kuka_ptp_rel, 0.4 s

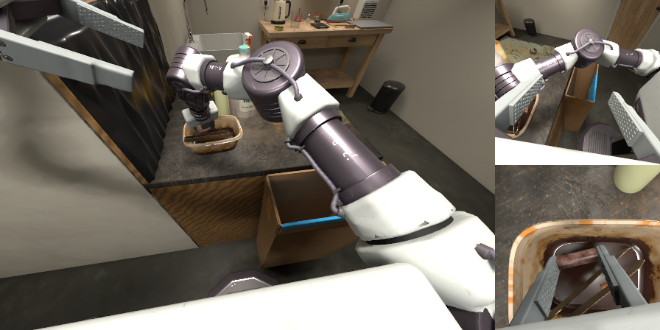R joints 105 -13 -115 48 -63 10 -43, 685 85 48, 40 7 -91, 33 -94 7, 55. L joints 102 55 -37 117 -70 41 -79, 393 107 406, 13 -88 -46, -99 -9 -11, 104. Torso joints 654. Camera 131 -8 480, 63 -9 -77, -14 -99 0

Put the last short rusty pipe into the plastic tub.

R: PTP_REL {A1 -2.35, A2 -0.04, A3 -0.71, A4 -0.03, A5 1.40, A6 -1.66, A7 0.21}
R: GRIP(70.4)
